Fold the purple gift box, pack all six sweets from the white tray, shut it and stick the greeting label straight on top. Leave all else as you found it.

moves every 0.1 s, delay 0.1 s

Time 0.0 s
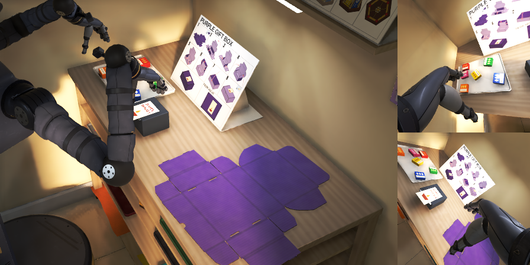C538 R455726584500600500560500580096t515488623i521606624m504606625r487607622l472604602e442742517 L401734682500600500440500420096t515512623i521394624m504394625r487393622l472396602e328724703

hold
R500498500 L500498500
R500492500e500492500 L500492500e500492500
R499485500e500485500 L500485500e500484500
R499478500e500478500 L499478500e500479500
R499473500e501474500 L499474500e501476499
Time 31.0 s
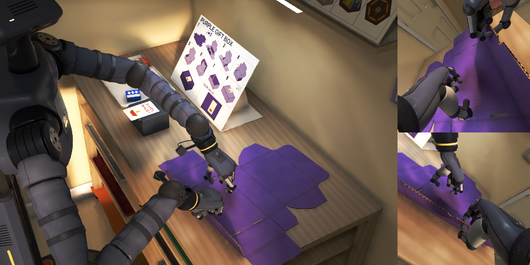C538 R506781512513599510581484557000t518536606i520550606m507545563r490542556l478541551e433746428 L515791549500600500423500564028t516483607i516424607m506456574r490460566l479461560e446731625

R487503513499507501500 L496500510500507500500e499494510
R485503515499508501500 L496500511500508500500
R483503518500509501500 L496500513500509501500
R483503519500510500500 L495500513499510501500
R482503520499511500500 L495500515499510500500
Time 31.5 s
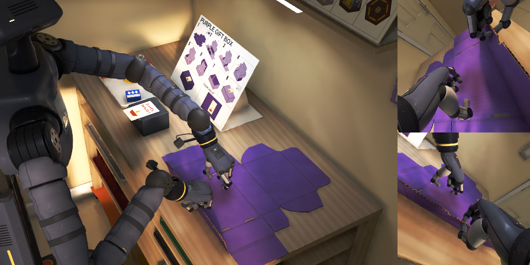C538 R499781519514599508588484545000t518536606i520550606m507545563r490542556l478542551e431754435 L513791554500600500433500574028t516483607i516424607m506456574r490460566l479461560e445729630

R482503521499510501500 L495501514500510500500
R484503520500510501500 L496501513500509500500
R485503518500509501500 L496500511500508500500
R487503516499508501500 L496501510500507500500
R490503513499506501500e498508518 L497500508500506500500
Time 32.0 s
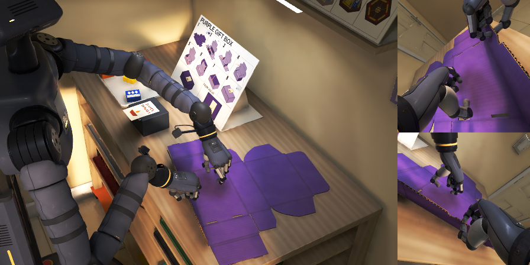C538 R491781529515599505594484530000t518536606i520550607m507545563r490542556l478542551e428764448 L511791561500600500446500584028t516483607i516424607m506456574r490460566l479461560e442728635

R493503509500504501500 L499500506500504501500
R496503505500503501500 L500500503500503501500
R498503503 L499501501
hold
R499503501
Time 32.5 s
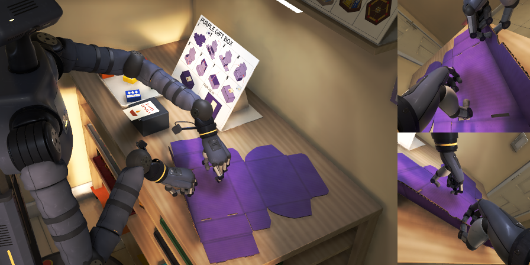C538 R488781532515599505596484524000t518536606i520550607m507545563r490542556l478542551e427766454 L510791563500600500452500588028t516483607i516424607m506456574r490460566l479461560e442728636

hold
R500500500500500500500
hold
hold
hold
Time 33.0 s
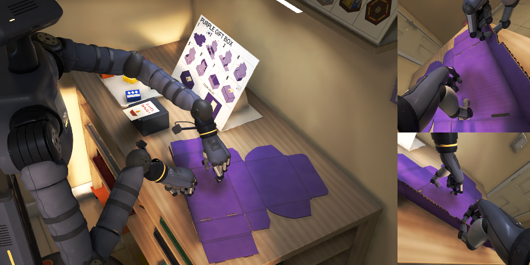C538 R488781532516599505596484524000t518536606i520550607m507545563r490542556l478542551e427766454 L510791564500600500452500587028t516483607i516424607m506456574r490460566l479461560e441728636

R500500500500500500500
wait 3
Rt503519488i504482485 L500501500
Rt501510495i502491494 L500506499
Rt500499500i500499500 L499511498
Rt500498500i500501500 L499513499
